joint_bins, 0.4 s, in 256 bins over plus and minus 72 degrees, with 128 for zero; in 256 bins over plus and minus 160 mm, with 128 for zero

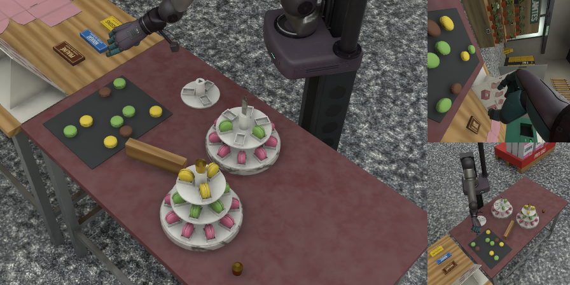R joints -3 35 -6 110 0 -23 -47, 643 -47 200, 44 -50 -74, 82 56 11, 31, tips 15 15 125, 15 78 125, 6 44 74, -10 40 66, -22 39 60. Torso joints 753. Base. Camera 665 1454 1439, -15 -64 -75, -98 22 1

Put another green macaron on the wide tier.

133 153 125 123 116 106 121 82 128 128 128 128 128 128 128 128 128 128 128 128 128 128 128 128 128 128 128
